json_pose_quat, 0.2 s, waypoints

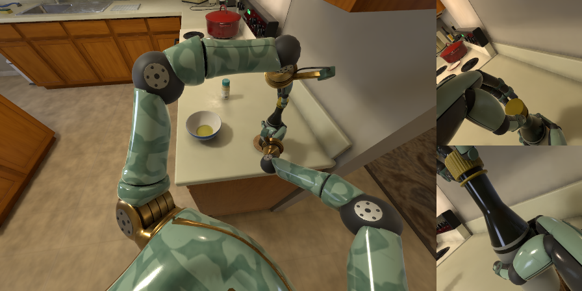R 533 133 1025, 55 80 -24, 82 -57 0, 15, tips 13 21 102, 18 52 103, 4 46 103. L 514 112 1146, 15 -27 -95, -88 -47 -1, 22, tips 13 -22 104, 20 -57 105, 5 -57 105. Camera 109 45 1428, 45 35 -82, 61 -79 0
{"right": {"position": [0.533, 0.133, 1.025], "rotation": [0.286, -0.697, -0.366, -0.547], "gripper": 0.015, "thumb": [0.013, 0.021, 0.102], "index": [0.018, 0.052, 0.103], "middle": [0.004, 0.046, 0.103]}, "left": {"position": [0.514, 0.112, 1.146], "rotation": [0.077, 0.847, -0.509, 0.136], "gripper": 0.022, "thumb": [0.013, -0.022, 0.104], "index": [0.020, -0.057, 0.105], "middle": [0.005, -0.057, 0.105]}}

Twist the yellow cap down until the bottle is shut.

{"right": {"position": [0.533, 0.134, 1.020], "rotation": [0.286, -0.697, -0.367, -0.545], "gripper": 0.000, "thumb": [0.012, 0.047, 0.094], "index": [0.017, 0.037, 0.098], "middle": [0.004, 0.038, 0.099]}, "left": {"position": [0.515, 0.112, 1.145], "rotation": [0.095, 0.770, -0.618, 0.124], "gripper": 0.007, "thumb": [0.015, -0.042, 0.097], "index": [0.018, -0.047, 0.102], "middle": [0.005, -0.047, 0.101]}}
